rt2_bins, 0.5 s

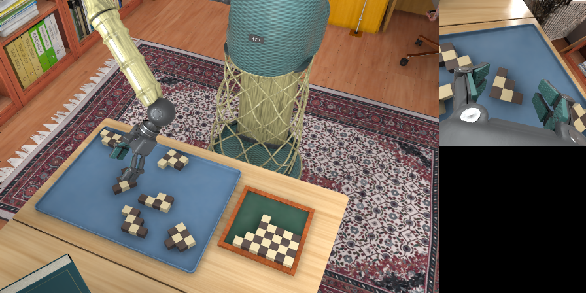R 811 -235 76, 52 -41 -75, -61 -79 1, 93. Camera 1443 337 1057, -63 -24 -74, -37 93 2

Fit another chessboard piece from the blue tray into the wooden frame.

0 128 127 125 128 128 128 44
